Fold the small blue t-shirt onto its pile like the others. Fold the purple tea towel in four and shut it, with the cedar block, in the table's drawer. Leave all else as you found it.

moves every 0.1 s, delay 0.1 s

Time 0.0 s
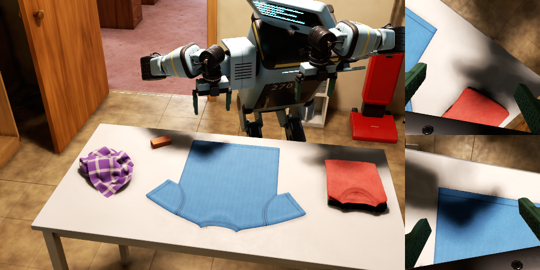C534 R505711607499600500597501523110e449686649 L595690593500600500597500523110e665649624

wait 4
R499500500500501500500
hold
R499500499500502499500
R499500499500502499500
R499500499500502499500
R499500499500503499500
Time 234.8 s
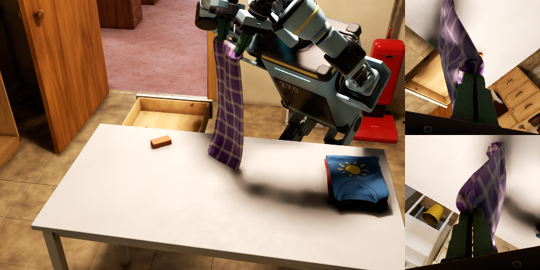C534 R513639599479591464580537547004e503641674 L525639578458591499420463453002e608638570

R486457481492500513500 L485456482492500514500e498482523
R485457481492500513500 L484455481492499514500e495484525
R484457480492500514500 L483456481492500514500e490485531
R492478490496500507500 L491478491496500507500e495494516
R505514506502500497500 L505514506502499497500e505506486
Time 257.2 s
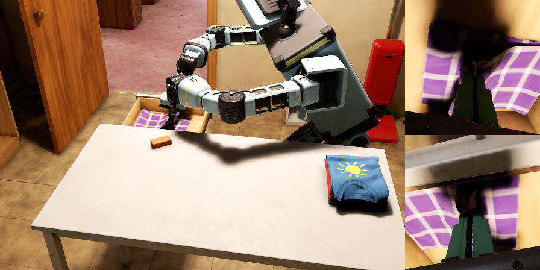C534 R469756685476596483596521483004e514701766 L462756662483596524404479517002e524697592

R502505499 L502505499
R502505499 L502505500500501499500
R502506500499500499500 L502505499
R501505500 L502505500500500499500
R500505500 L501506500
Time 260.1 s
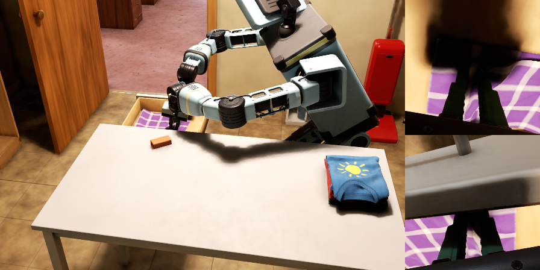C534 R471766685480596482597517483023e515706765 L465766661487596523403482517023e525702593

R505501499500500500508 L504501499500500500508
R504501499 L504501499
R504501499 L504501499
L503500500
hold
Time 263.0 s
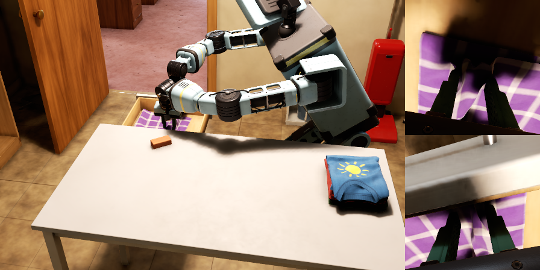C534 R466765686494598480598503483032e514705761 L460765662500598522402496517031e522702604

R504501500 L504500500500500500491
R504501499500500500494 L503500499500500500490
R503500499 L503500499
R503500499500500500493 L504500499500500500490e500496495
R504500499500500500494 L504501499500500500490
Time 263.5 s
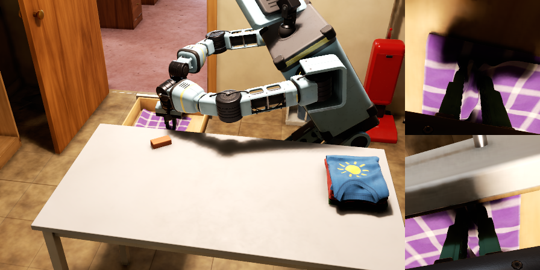C534 R468765685494598480598503483006e514706761 L462765661501598522402497517014e522702603

R504500500500500500495 L503500499500500500494
R503500500 L504500500500500500495
R503500500 L504500499
hold
hold
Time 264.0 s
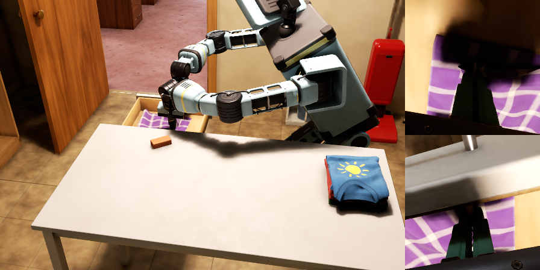C534 R470765685494598480598503483004e514706762 L464765661500598522402497517003e522701600

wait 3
L499501500
R498500500500500499500 L497501501499500498500
R496501500499500498500 L496501501499500497500
R495501501499500497500 L495501501499500497500
R495501501499500497500 L495502500499500498500
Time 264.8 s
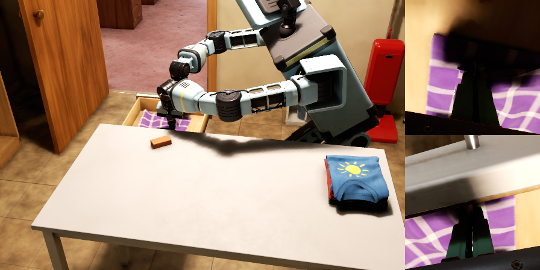C534 R469766685495598480598501483004e514706762 L463766661503598521402499517003e522701603

R495502501 L495502501
R495503501500500501500 L495503501
R495503501 L495504501
R495504501 L495505501500500501500
R495505501501500501500 L495505501
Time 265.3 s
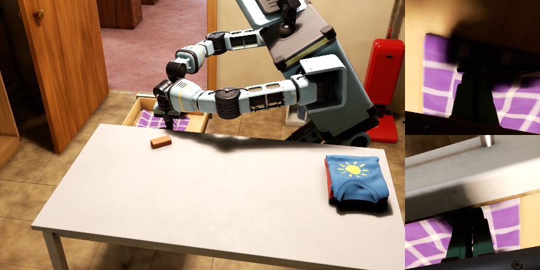C534 R467766686497598479598499483004e514707760 L461767662505598520402501517003e521702608

R495507501 L496505500
R500500500500500500500 L500500500
R502500500
L500501499
hold
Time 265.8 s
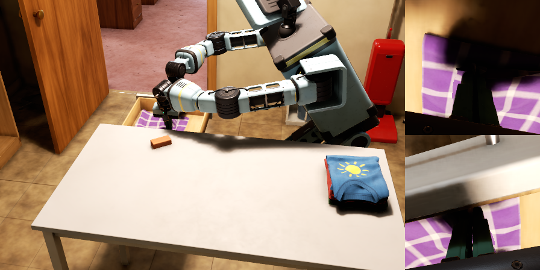C534 R466766686496598479598500483004e514707760 L460767662504598520402501518003e521702609

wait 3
R500502500 L500501500
L500502500
hold
R501502500501500500510 L500502500500500500507
R502502500501500500506 L501502500
R503501499500500500506 L503501500500500500506
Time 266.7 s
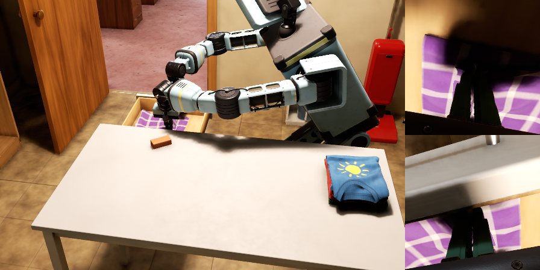C534 R466767686496598479598500482010e514707760 L460767662504598520402500517010e521702609

R503500499 L504499499
R504499499500500500506 L503499499500500500506
R504500500 L503500499
R503500500500500500506 L503502500500500500506
R503501499 L503502500
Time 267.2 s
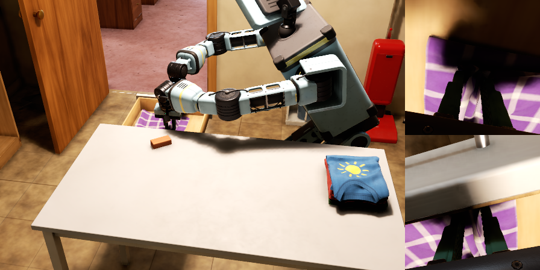C534 R468767685496598480598500482022e514707761 L462767661504598520402500517022e522702606

R503502498500500500506 L504502500500500500506
R503503499 L504502500
R503502499500500500506 L504502500500500500506
R503502499 L503502500
R504502499500500500506 L503502499500500500506
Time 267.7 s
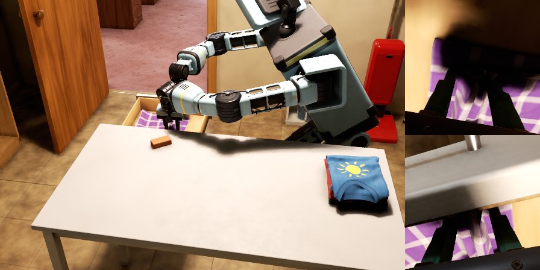C534 R470768685496598480598500482040e514708761 L464768661504598520402500517040e522703604

R504503499 L504502499
R503503499500500500506 L504502500500500500506
R503502499 L503502500
R503502499 L503502500
hold
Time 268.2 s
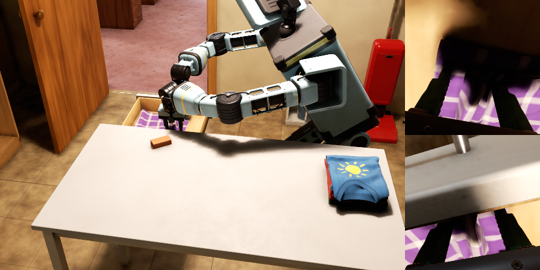C534 R471769684496598479598501482052e514708761 L465769661503598520402500517052e522703602

hold
hold
R500499500 L501499500
R500495501500500499497 L501495501500500499497
R499492501 L500491503
R498490501500499499494 L500489504501500499495
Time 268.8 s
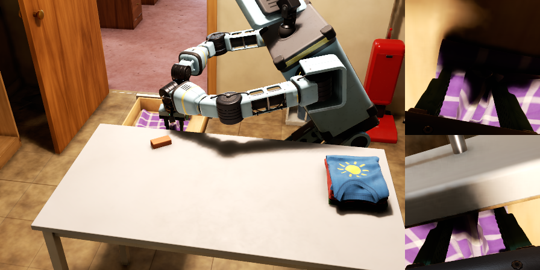C534 R472768684496598480598500482051e514708762 L466768661504598520402500517050e523703601

R497490501 L499490504
R496490501500500500485 L497491503500500500485
R493492502 L494493503
R491495502 L492495502
R493502501 L493501501
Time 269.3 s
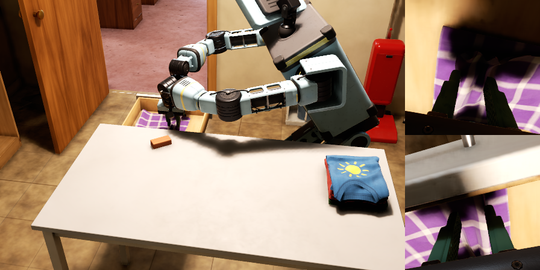C534 R470763685497598480598500483030e514706761 L464763663504598521401500517030e522701604

R495508501 L495507500
R496511501 L496511501
R496510500 L496511501
R497508500 L496509501
R497506501 L497506501
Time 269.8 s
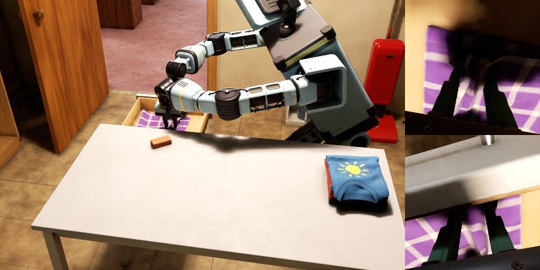C534 R467766685497598480599500483030e514707760 L462766664504598521402501517030e521703608

hold
hold
hold
R500501500 L500501499
R500503500 L500502500
R500503499 L500503501
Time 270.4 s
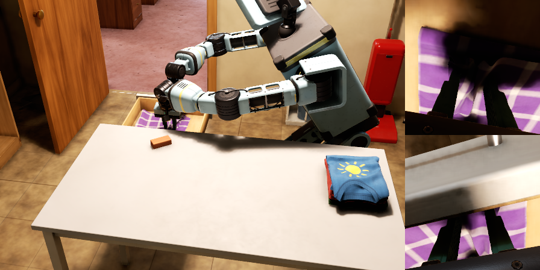C534 R466768686497598480599500483030e514708759 L461768664504598521402501517030e521704609

R500503499 L500503501
R500503499 L500503500
L500503500
hold
hold
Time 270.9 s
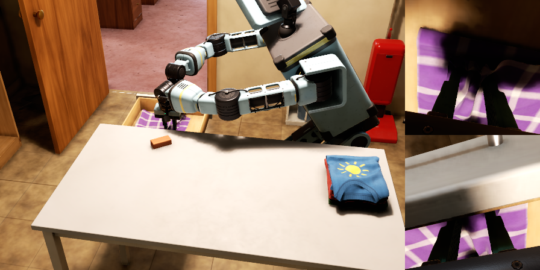C534 R466768685497598480599500483030e514708759 L461769664504598520402501517030e521704609

R500503499
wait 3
L500503501
R500503500500500500504 L500503501500500500505
R501503499 L501503500
R502503499500500500505 L502503500500500500505
R503503499 L503503499
R503504499500500500505 L503503499500500500505
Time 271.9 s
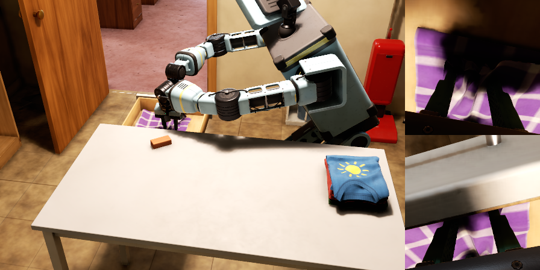C534 R466768685497598479599500483038e514709759 L461769664504598520402500517039e522704609

R503504500 L503504499
R503503500500500500505 L504504499500500499505
R503503500 L504503499
R503504499500500500505 L503503499500500500505
R504504499 L503504499
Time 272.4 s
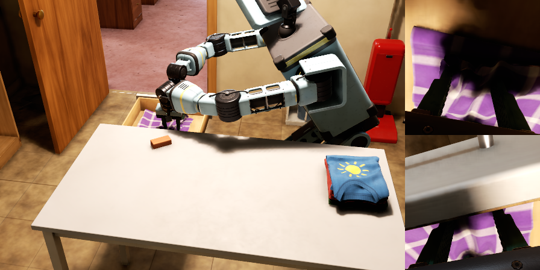C534 R468768685497598479599500483052e514709760 L463769664504598521402501517053e522704607

R504503499500500499505 L504504499500500500505
R503503500 L504503499
R503503500501500500504 L503504499500500499505
R503504500 L503504499
R503504499500500500505 L504503499500500500505
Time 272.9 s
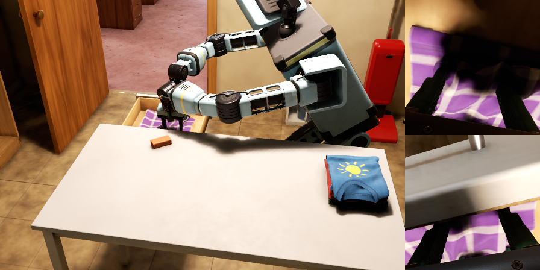C534 R469768685497598479599500483061e514709760 L464769663504598521401501517062e522704605

R504503499 L504503499
L503503499
hold
hold
hold
R502494500 L501494500
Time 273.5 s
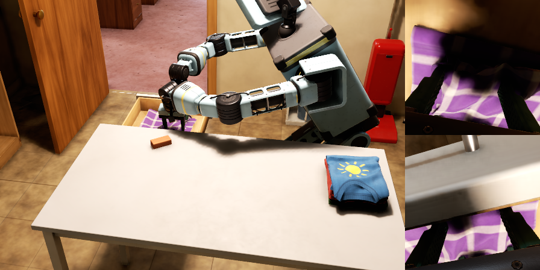C534 R470768685497598479599499483065e514709761 L466769663504598521401500517067e522705604

R502484500501500501497 L501483500500500501500
R501473501501500502500 L500471499500500502500
R501467501501500502500 L500466498499500502504
R501464504502500502500 L499464497498500501500
R501464506503500501494 L499464495498499501503e498478497
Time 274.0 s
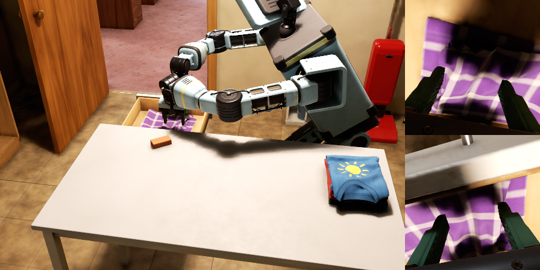C534 R471758685495598480598502483062e514705762 L466758663502598520402498517071e522699601

R502465509503500501500 L499465493498499501500e499477496
R502465512502500501496 L500465491498499501504
R503466515502500501500e501479511 L500466489498498500500
R503467517503500501500 L498467488498498501500
R503473514503500501500 L498474490498499501500
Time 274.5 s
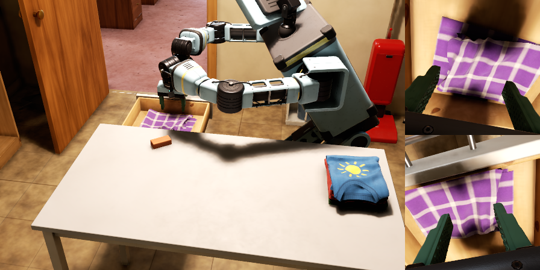C534 R471739691492599485598505483052e514694766 L465739659500599516401497515078e522688598

R502481511 L499481492
R501491506 L500491495499500500500
R500497502500500500497
hold
hold
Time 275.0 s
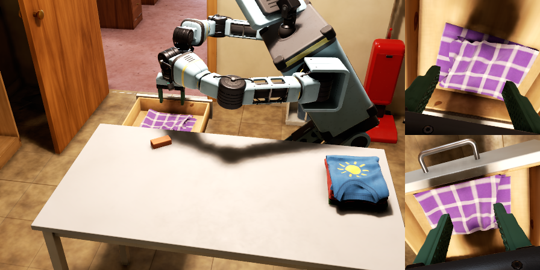C534 R472730696491599487598507483050e514689769 L465730655499599514401497514078e523684596

hold
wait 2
R504501508496501500496 L498498490498497499503
R510501517491502500490 L496495479496495499508
R514501525487504500500 L495493469494492499500e503490491
R516501526484504500494 L494494464492490499504e504488491
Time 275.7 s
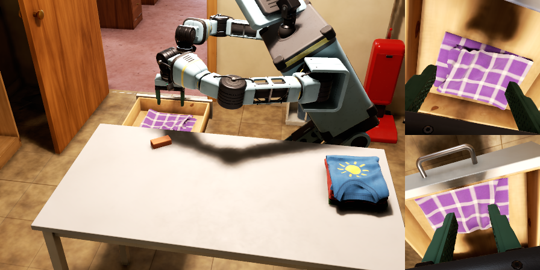C534 R475730700490597479598505480039e517691776 L464729649499599510400498509086e523683595

R517504525483504501500 L494495461492489498500
R517506521483504502493 L494498462492489498504
R517510519483505503500 L494500463492489499500
R516514517484505504493 L494500464492488499503
R515520515484505505500 L495500465492487498500
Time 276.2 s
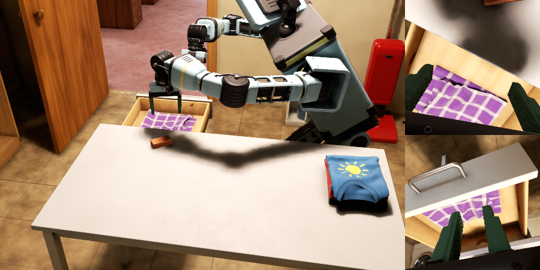C534 R484734713484585450595501470020e534700801 L460727628501600495401501488097e525679591

R513524512484505506493 L495501467492487498500
R509527508485505506500 L495502468492487499500
R505529502486505505495 L495503469493488499500
R502534495488504505500e515512506 L494506470494490498500e499499504
R501538490490504504495e507515500 L495510473494491498503
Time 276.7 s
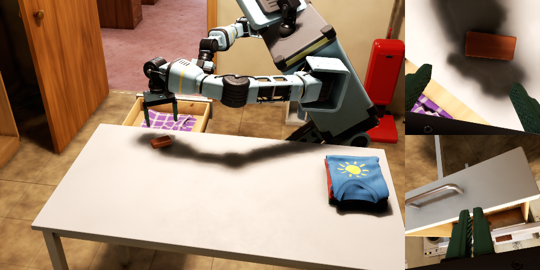C534 R490748716471566431592500461004e554707814 L458728610507598483406500465097e525679590

R500534490493503503500 L496509480495493498500
R501526491495502502500 L497508485496495498500
R501514495 L498505493
hold
R500500500 L500500500
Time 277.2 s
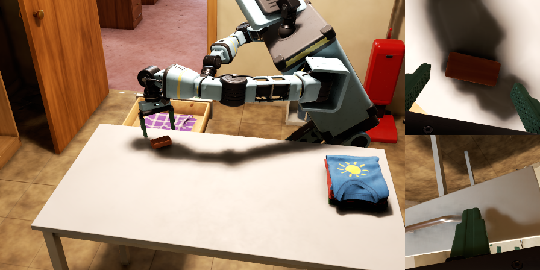C534 R490761712466558426591500458000e555714813 L456732602512597477410501456100e524680594

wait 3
L500501500
L501503499
L501505498
L500506498
L500506499
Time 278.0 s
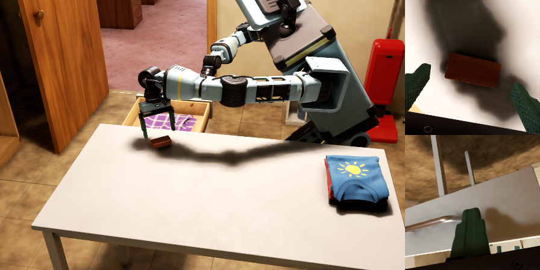C534 R490761712466558426591500458000e555714813 L456733601512597477410500456100e524681593

L501506499
L501505499
L500505499500500501500
L500506499
L501506498
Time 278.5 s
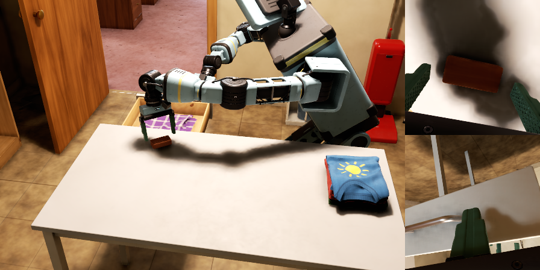C534 R490761712466558426591500458000e555714813 L457736601511597477410500456100e524683591

L501505498
L500505499
L500506499
L501506499
L501506499
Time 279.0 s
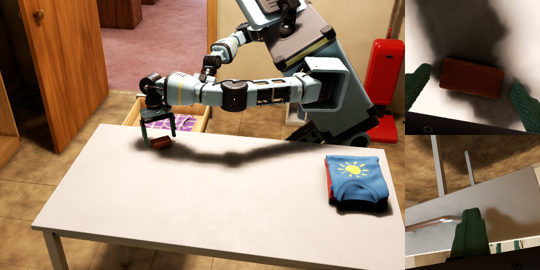C534 R490761712466558426591500458000e555714813 L457739600511597477410500456100e525684590

L500505499
L500505499
L500503499
hold
hold
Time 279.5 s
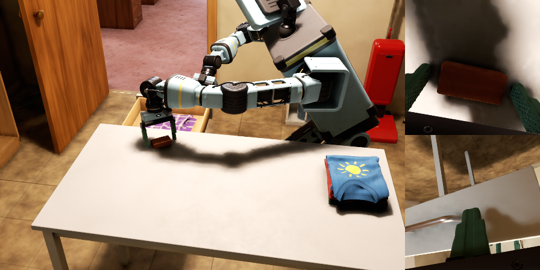C534 R490761712466558426591500458000e555714813 L457742600511597477410500456100e525686590

L500500500500499500496
hold
L500500500
L500500500500500500496
hold
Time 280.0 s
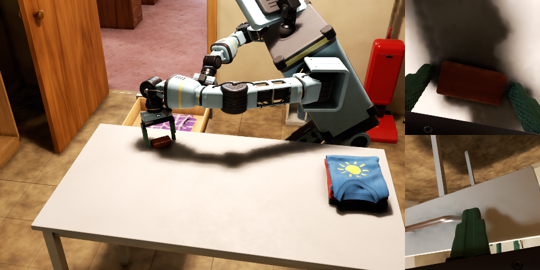C534 R490761712466558426591500458000e555714813 L457742599511597477411500455092e525686590

L500500500500500500496
hold
L500500500500500500496
hold
L500500500500500500496
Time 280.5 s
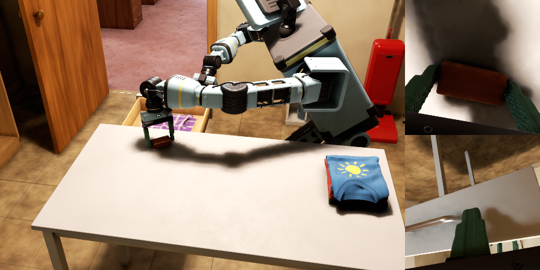C534 R490761712466558426591500458000e555714813 L457742599511597477411500455084e525686590

hold
L500500500500500500496
hold
L500500500500500500496
hold
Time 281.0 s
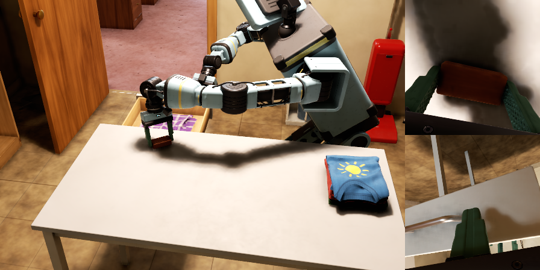C534 R490761712466558426591500458000e555714813 L457742599511597477411500455074e525686590

L500500500500500500496
hold
L500500500500500500496
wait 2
L501489502500502500500
L502480506500504500500
L502479511500507500500
L503484516500509499500
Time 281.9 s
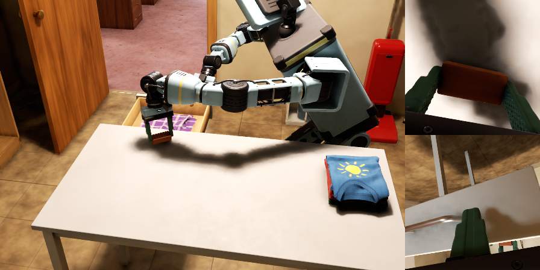C534 R490761712466558426591500458000e555714813 L458737601510597477409500459074e525683589

L502490523500511500500
L503495530500512500500e499493507
L503498534499513500500
L503498537500513500500
L502499537500513500500
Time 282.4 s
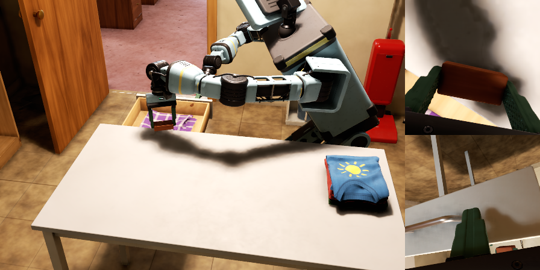C534 R490761712466558426591500458000e555714813 L459733616505596474402500481074e524680593

L502501536500513500500
L503506537500514500500
L503511535500514500500e496501517
L502516529500513500500e496504515
L501519522500512500500
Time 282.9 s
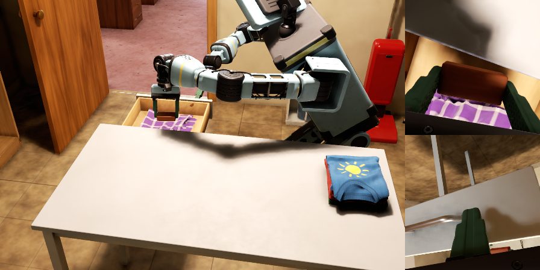C534 R490761712466558426591500458000e555714813 L460736636498596474400500506074e522681602

L500526513501508500500
L499530506501504500500
L500534503500502500500
L500535501
L500535501500501500500
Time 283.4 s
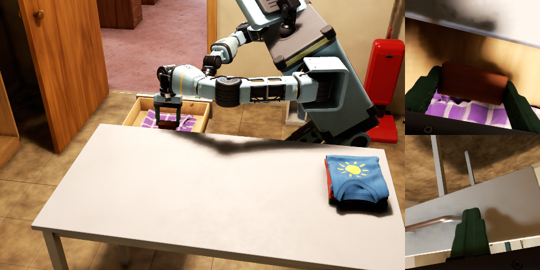C534 R490761712466558426591500458000e555714813 L460751641496597474401500517074e521688605

L499533500
L500526500e500511503
L500519500
L500509500
L500503500
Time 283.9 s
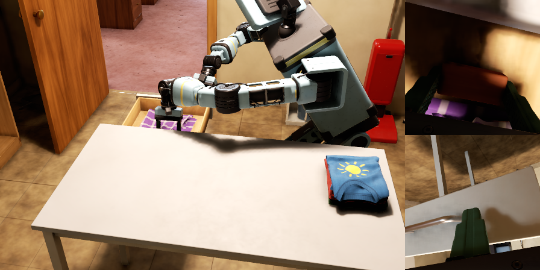C534 R490761712466558426591500458000e555714813 L460766641496597474402500518074e521696607

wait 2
L500501500
L500502500
L500503500
L499504500
L499504500
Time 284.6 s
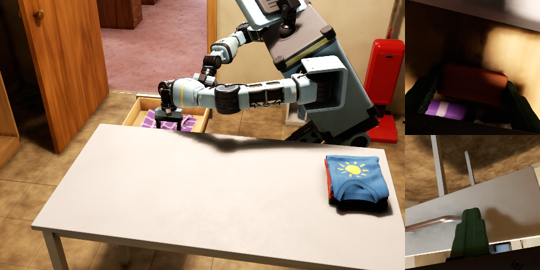C534 R490761712466558426591500458000e555714813 L460767641495597474402500518074e521697607

L500504500
L500503500
L500500500
hold
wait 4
L500500500500500500520
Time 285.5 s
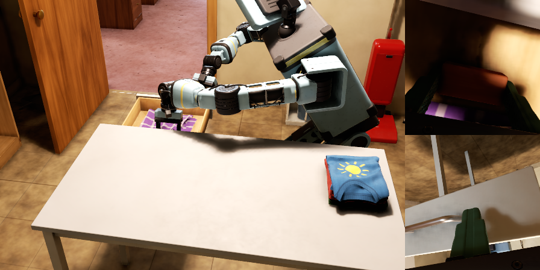C534 R490761712466558426591500458000e555714813 L460768641495597474402500518074e521698608

hold
hold
hold
hold
hold
L500491501
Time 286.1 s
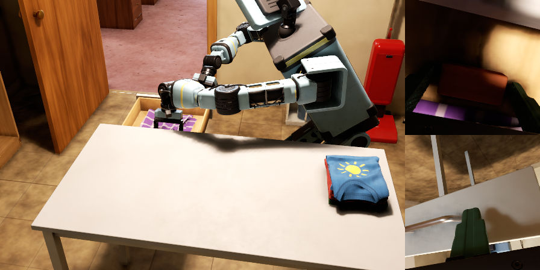C534 R490761712466558426591500458000e555714813 L460768641495597474402500518094e521698608

L500481502
L500472502
L501467501
L502464500500499500500
L502464500
